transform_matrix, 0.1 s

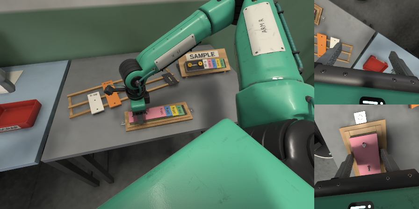R 438 -171 40, 0 0 -100, 93 -37 0, 64. L 462 152 319, 0 0 -100, 0 100 0, 110. Base. Camera 118 -43 512, 53 -36 -77, -56 -83 0
right matrix: 0.370 0.929 -0.003 0.438 0.929 -0.370 0.001 -0.171 0.000 -0.003 -1.000 0.040; gripper: 0.064
left matrix: -1.000 0.000 -0.001 0.462 0.000 1.000 0.001 0.152 0.001 0.001 -1.000 0.319; gripper: 0.110
base: 0.000 0.000 0.000

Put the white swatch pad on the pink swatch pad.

right matrix: 0.370 0.929 -0.002 0.438 0.929 -0.370 0.001 -0.172 0.000 -0.002 -1.000 0.045; gripper: 0.069
left matrix: -1.000 0.000 -0.001 0.462 0.000 1.000 0.002 0.152 0.001 0.002 -1.000 0.319
